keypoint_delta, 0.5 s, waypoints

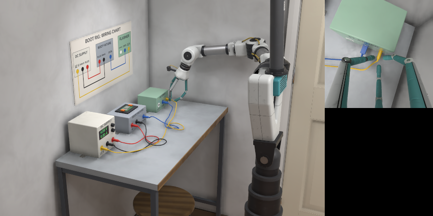R 52 867 2403, -33 93 15, 55 6 83, 29, tips 0 -21 199, 17 11 199, -18 11 200. Base. Camera 914, 0 36 93, 100 1 0

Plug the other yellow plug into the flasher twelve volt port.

R531473472503501507499500499t500500500i500500500m500500500 B500500500
